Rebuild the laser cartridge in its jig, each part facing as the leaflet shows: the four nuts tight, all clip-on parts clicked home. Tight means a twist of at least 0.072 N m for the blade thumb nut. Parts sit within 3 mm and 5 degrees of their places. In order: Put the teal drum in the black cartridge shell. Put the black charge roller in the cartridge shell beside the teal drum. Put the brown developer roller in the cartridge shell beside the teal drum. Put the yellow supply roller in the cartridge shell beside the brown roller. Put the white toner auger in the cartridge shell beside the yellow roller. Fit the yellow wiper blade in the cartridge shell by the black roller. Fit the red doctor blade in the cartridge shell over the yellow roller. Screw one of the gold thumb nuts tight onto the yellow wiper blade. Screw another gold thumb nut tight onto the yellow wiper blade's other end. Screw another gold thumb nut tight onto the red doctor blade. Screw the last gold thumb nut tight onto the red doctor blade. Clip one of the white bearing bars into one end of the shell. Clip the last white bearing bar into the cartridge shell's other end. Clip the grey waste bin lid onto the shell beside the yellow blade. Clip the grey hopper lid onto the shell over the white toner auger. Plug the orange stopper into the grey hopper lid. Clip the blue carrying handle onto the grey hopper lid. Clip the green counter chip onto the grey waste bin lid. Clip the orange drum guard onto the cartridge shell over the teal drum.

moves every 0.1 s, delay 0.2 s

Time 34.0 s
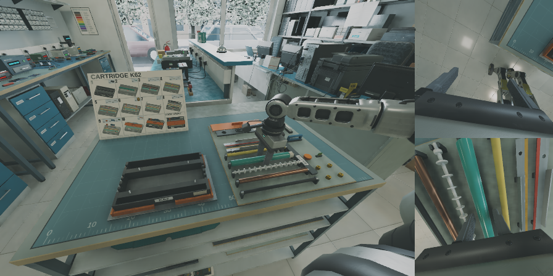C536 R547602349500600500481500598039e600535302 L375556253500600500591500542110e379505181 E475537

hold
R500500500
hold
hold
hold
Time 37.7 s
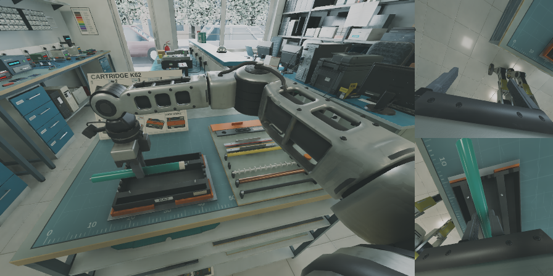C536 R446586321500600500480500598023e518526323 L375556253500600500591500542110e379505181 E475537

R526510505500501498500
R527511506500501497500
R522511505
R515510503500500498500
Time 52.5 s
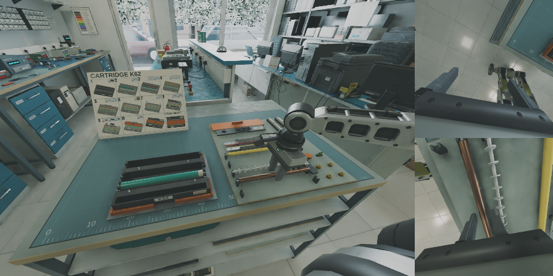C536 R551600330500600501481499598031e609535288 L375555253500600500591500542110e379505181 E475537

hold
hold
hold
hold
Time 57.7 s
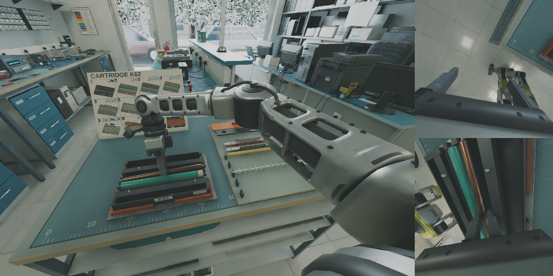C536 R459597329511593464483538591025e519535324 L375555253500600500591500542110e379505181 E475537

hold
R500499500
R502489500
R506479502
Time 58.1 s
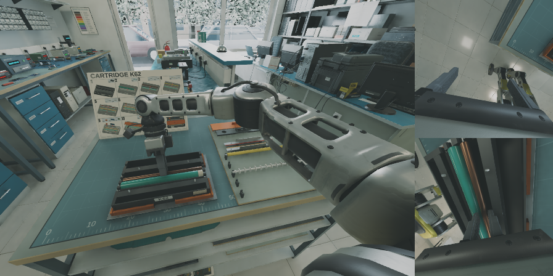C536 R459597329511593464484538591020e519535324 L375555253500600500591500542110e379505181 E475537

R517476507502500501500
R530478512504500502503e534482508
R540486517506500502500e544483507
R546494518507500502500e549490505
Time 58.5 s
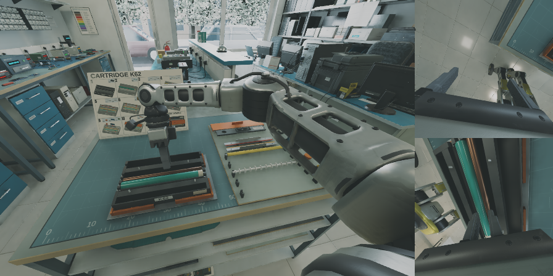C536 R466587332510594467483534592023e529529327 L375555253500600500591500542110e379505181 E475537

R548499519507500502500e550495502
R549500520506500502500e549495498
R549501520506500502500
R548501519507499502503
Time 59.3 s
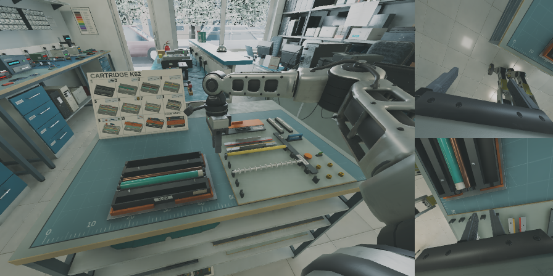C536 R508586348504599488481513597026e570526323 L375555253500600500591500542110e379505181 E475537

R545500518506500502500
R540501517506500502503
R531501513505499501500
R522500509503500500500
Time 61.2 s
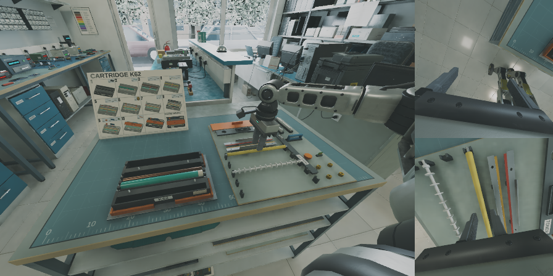C536 R544596360500600500480500598029e594532309 L374555253500600500591500542110e379505181 E475537

R500509500
hold
hold
R500500500500500500471
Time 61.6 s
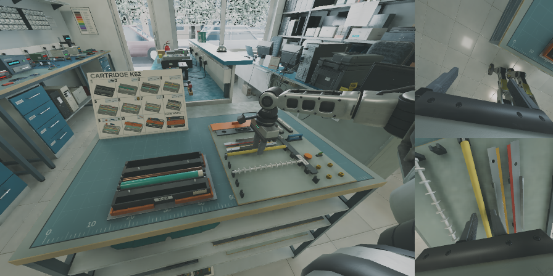C536 R545600360500600500480500598029e594533309 L375555253500600500591500542110e379505181 E475537

hold
hold
hold
hold
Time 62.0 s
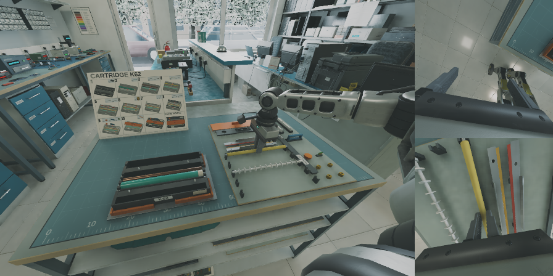C536 R545600360500600500480500598012e594533309 L375555253500600500591500542110e379505181 E475537

hold
R499488499e500493499
R496476499
R485470496
R473473492
R461481488
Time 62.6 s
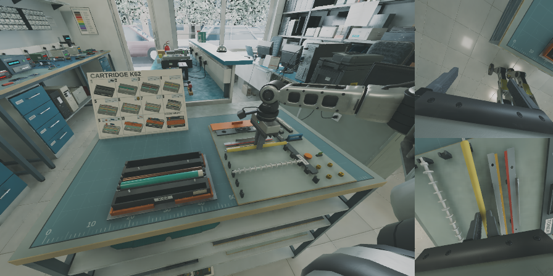C536 R542592360500600500480500598012e593530309 L375555253500600500591500542110e379505181 E475537

R452490485
R449496484
R448498484e470491518
R448498484
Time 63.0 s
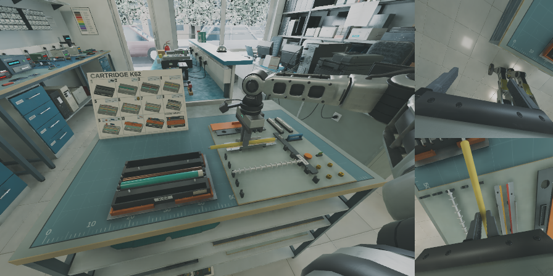C536 R523586354500600500480500598012e584527316 L375555253500600500591500542110e379505181 E475537

R449498484
R449499484
R449498484
R449498484e457495511
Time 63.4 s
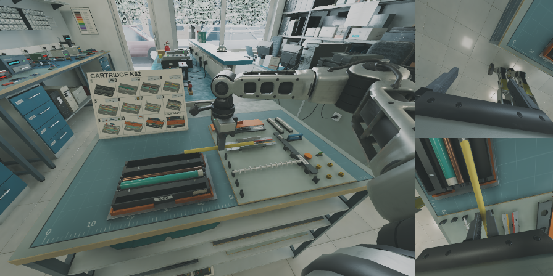C536 R500586347500600500480500598012e568525323 L375555253500600500591500542110e379505181 E475537

R449498484e455494508
R448498484e454496505
R449498484e454498502
R449498484
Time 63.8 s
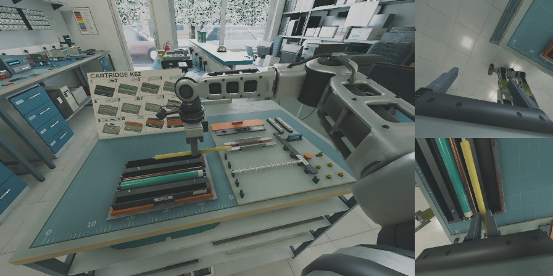C536 R477585340500600500480500598012e548523327 L375555253500600500591500542110e379505181 E475537

R449499485
R452499486
R457498487
R466499489e468498490
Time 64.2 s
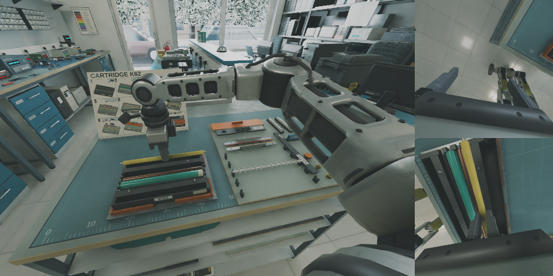C536 R456584333501600500480500598012e527523326 L375554253500600500591500542110e379505181 E475537

R477499492e478497492
R488499497e489500496
hold
R500500500
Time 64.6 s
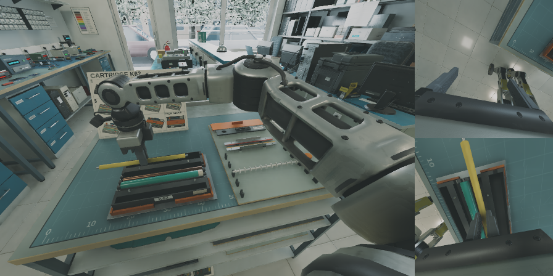C536 R445584330500600500480500598012e516523322 L375555253500600500591500542110e379505181 E475537

hold
hold
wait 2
R509505502500500499500
R519510504
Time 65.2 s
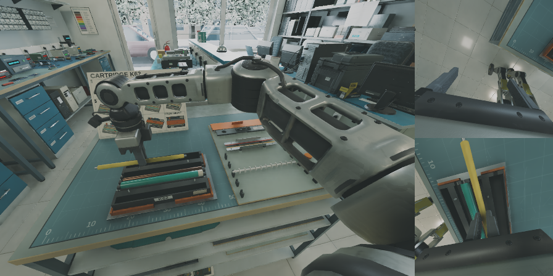C536 R445584329500600500480500598012e516523322 L375555253500600500591500542110e379505181 E475537

R525513506500500498500
R526513506501500497500
R521512504
R514511503500500498500
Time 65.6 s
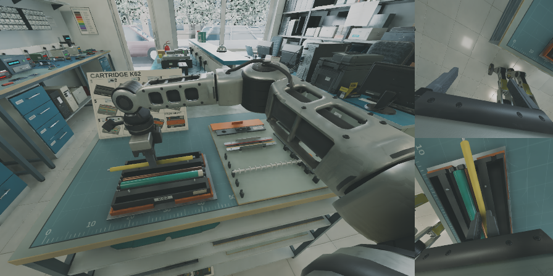C536 R454589332503600501480500598012e524525325 L374555253500600500591500542110e379505181 E475537

R507512502
R503512501
R500508500
R498504499
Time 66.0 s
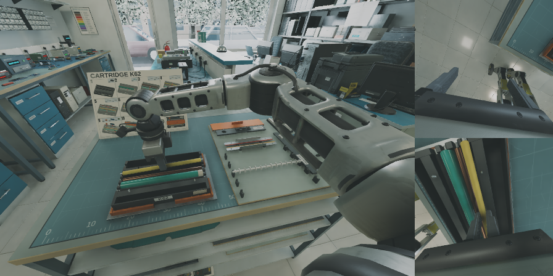C536 R458594333505600501480500598012e527528326 L375555253500600500591500542110e379505181 E475537

hold
hold
R499500500
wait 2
R499500500500500501510
R499500500500500501506
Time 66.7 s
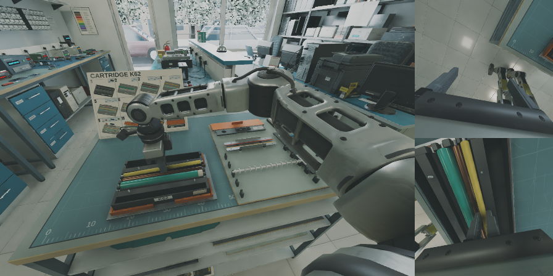C536 R458595332505600501480500598012e526528326 L374555253500600500591500542110e379505181 E475537

R500500500500500500500
hold
hold
hold
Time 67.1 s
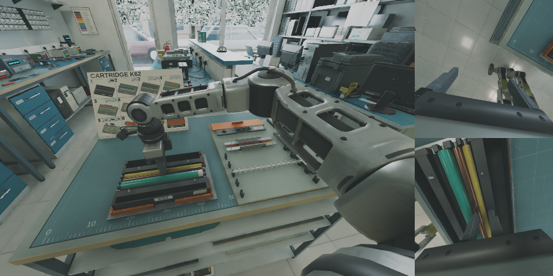C536 R458595332504600501480500598022e526528326 L375555253500600500591500542110e379505181 E475537

R503495500
R507487500e507490501
R518482501e518485502
R531484502500500500503
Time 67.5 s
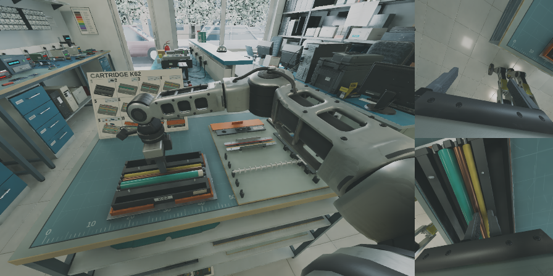C536 R459594332504600501480500598018e528527326 L375555253500600500591500542110e379505181 E475537

R542489503500500501504
R548494503
R550498503
R550499503499500500500
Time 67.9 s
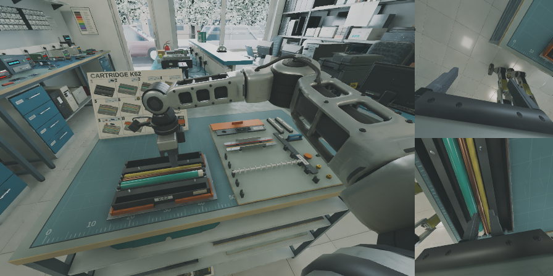C536 R473588333503600501480499598022e546523327 L375555253500600500591500542110e379505181 E475537

R550499503499500500505e550498490
R551499503
R550499503500500500500
R550499503499500501500
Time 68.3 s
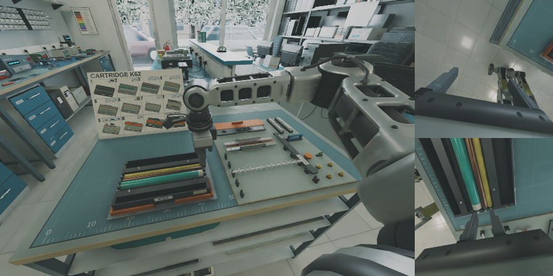C536 R495587335502600501480499598027e568523323 L375555253500600500591500542110e379505181 E475537

R550499503499500501504
R550499503
R548499503
R544499502
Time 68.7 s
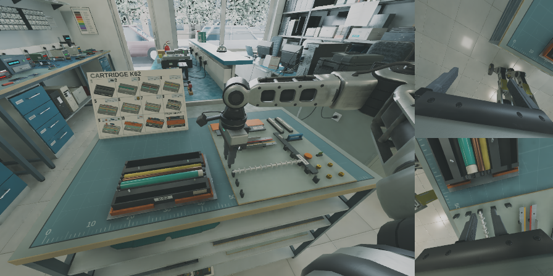C536 R517587336500600500480500598031e588527313 L374554253500600500591500542110e379505181 E475537

R537499502500500500500
R527500502
R516500501500500500503
R507500500
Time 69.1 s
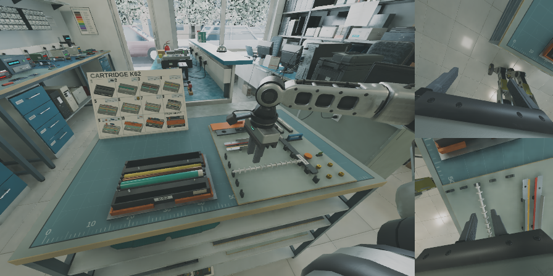C536 R535586337500600500480500598031e600530302 L374554253500600500591500542110e379505181 E475537

hold
hold
hold
hold
hold
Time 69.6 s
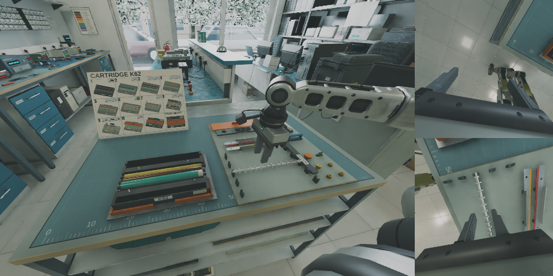C536 R538586337500600500480500598034e601531301 L375555253500600500591500542110e379505181 E475537

hold
R507505502
R515511504
R521516504
R522518504
R518518504
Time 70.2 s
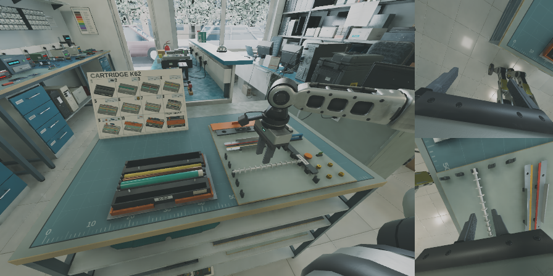C536 R542589338500600500480500598034e603532298 L375555253500600500591500542110e379505181 E475537

R511516503
R505515501
R501514500
R500509500
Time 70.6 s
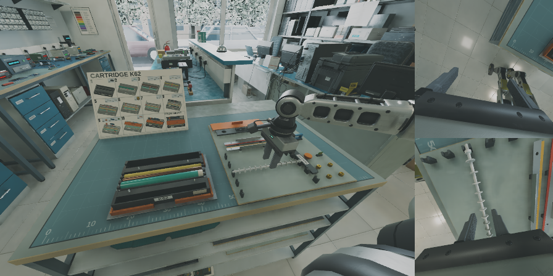C536 R549597339500600500480500598034e605534295 L375555253500600500591500542110e379505181 E475537

hold
hold
R500500500500500500466
hold
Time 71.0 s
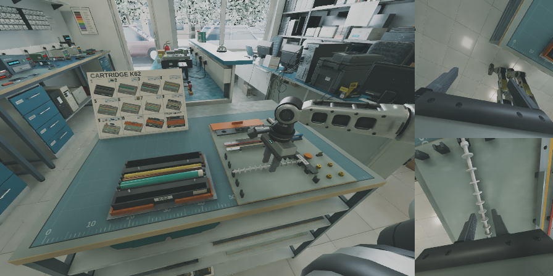C536 R549600339500600500480500598034e605534295 L375555253500600500591500542110e379505181 E475537

hold
hold
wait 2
R499487500
R496475500
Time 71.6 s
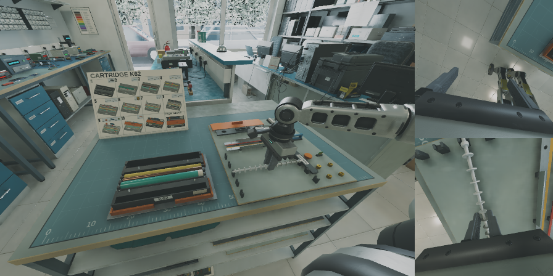C536 R549600339500600500480500598017e605534295 L375555253500600500591500542110e379505181 E475537

R485471500e493492508
R471473500e485487519
R458481501
R450490501
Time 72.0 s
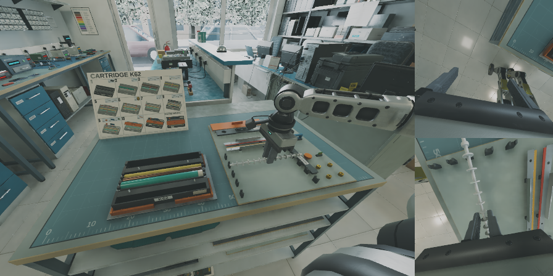C536 R542589339500600500480500598017e602531299 L374555253500600500591500542110e379505181 E475537

R446496501
R445498500
R445498501e456489529
R445499501e455489525
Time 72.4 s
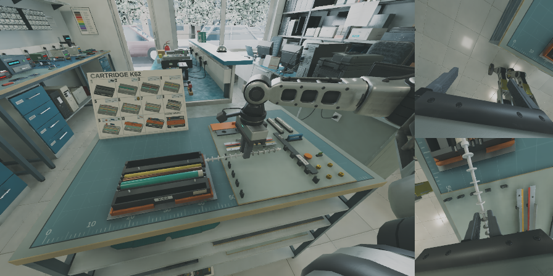C536 R519586340501600500480500598017e586526314 L375555253500600500591500542110e379505181 E475537

R446499501
R446499500
R445499500
R445499501
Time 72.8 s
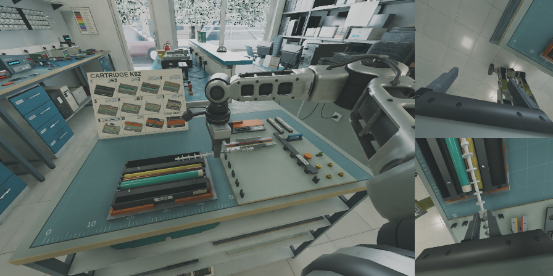C536 R495585340501600500480500598017e565523324 L375555253500600500591500542110e379505181 E475537

R446499501e448496506
R446498501
R445498501
R446499501
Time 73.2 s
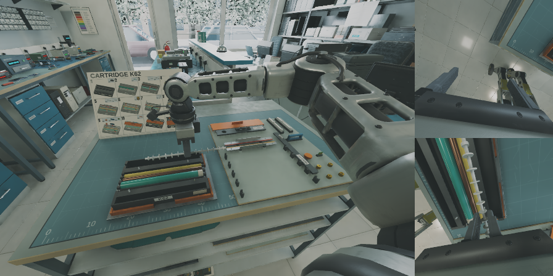C536 R471585340501600500480500598017e542522327 L375554253500600500591500542110e379505181 E475537

R449499501
R453498501
R463499500
R475499501e473500489
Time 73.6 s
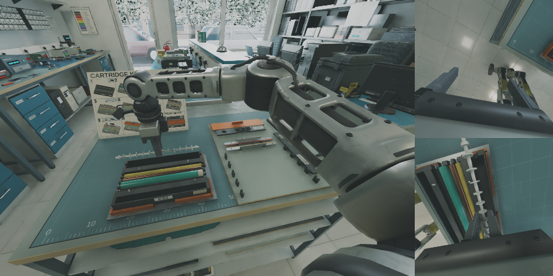C536 R449584340500600500480500598017e519525323 L375554253500600500591500542110e379505181 E475537

R488500501
hold
hold
R501500501
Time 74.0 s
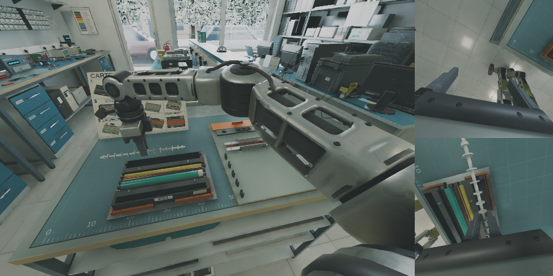C536 R442584340500600500480500598017e511525320 L375555253500600500591500542110e379505181 E475537

hold
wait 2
R509504502500500499500
R519509504500500498500
R526512506500500498500
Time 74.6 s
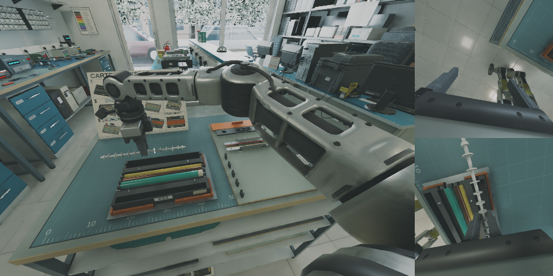C536 R442584341500600500480500598017e513525321 L375555253500600500591500542110e379505181 E475537

R527512506500500497500
R522512504
R514511503500500498500
R507511502
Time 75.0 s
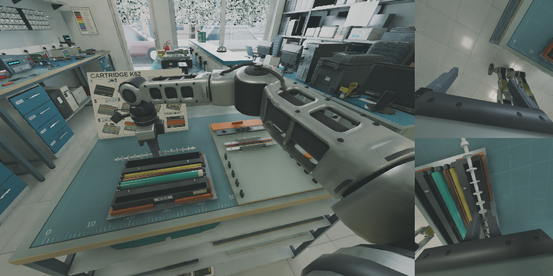C536 R453589343504600500480500598017e521527325 L374555253500600500591500542110e379505181 E475537

R502511500
R500509500
R499506500
R499503500
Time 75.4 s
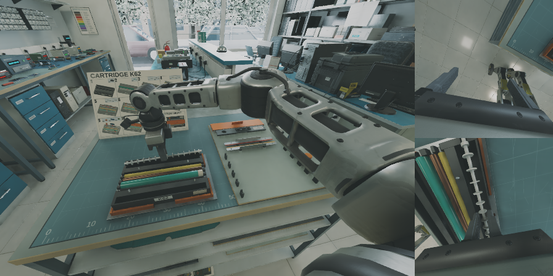C536 R456594343505600500480501598017e522529325 L375555253500600500591500542110e379505181 E475537

R499501500
hold
hold
R500500500500500500510
